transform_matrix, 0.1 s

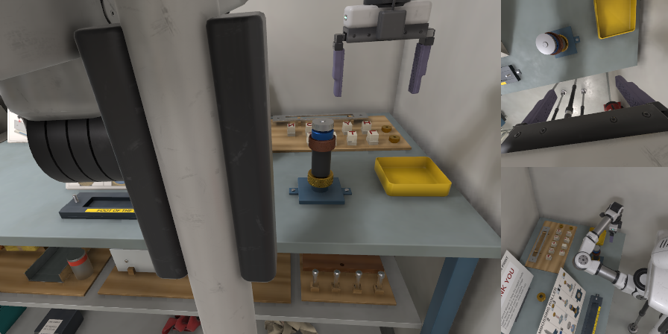R 467 -349 269, 0 0 -100, 0 -100 0, 110. Base. Camera -45 -206 407, 87 13 -48, 11 -99 -7
matrix: 1.000 0.000 -0.001 0.467 0.000 -1.000 0.000 -0.349 -0.001 0.000 -1.000 0.269; gripper: 0.110
base: 0.000 0.000 0.000

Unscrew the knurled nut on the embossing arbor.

matrix: 1.000 0.000 0.000 0.467 0.000 -1.000 0.000 -0.350 0.000 0.000 -1.000 0.270
base: 0.015 0.028 0.000
